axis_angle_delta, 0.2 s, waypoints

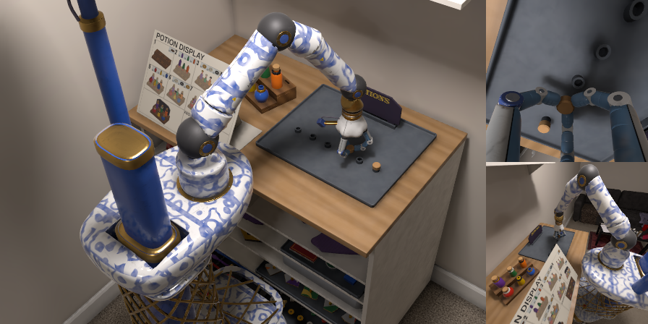R 487 -209 42, 2 -1 -100, 100 6 2, 19, tips 0 -19 132, 14 8 131, -14 9 132. Base. Camera -722 -920 1409, 50 49 -71, 64 -76 -7

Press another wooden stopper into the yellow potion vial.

position: -1.0 5.1 0.8; rotation: 0.00 0.00 -1.00 2.0; gripper: 0.4; thumb: 0.0 0.9 -0.5; index: -1.2 -0.6 -0.8; middle: 1.3 -0.9 -0.9
base: 0.0 0.0 0.0
